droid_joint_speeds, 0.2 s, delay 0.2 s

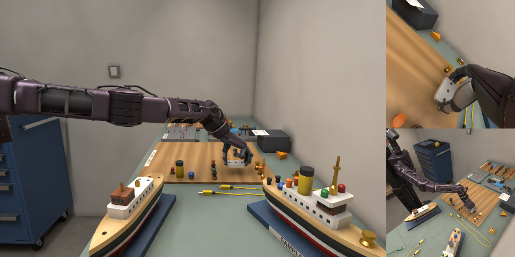R joints 78 54 -87 44 58 -56 57, 590 -542 47, 1 -1 -100, 58 -82 1, 53, tips 12 7 105, 20 72 106, 5 72 105, -8 34 50, -18 34 45. Torso joints 650. Base. Camera -66 -860 357, 77 58 -26, 60 -80 -1

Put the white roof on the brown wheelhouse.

[0.16, 0.66, 0.07, 1.04, -0.13, -0.45, 0.27, 0.52, 0.000, 0.000, 0.000, 0.000, 0.000, 0.000, 0.000, 0.000, 0.000, 0.000, 0.000, 0.000, 0.000, 0.000, 0.000, 0.000, 0.000, 0.000, 0.00]
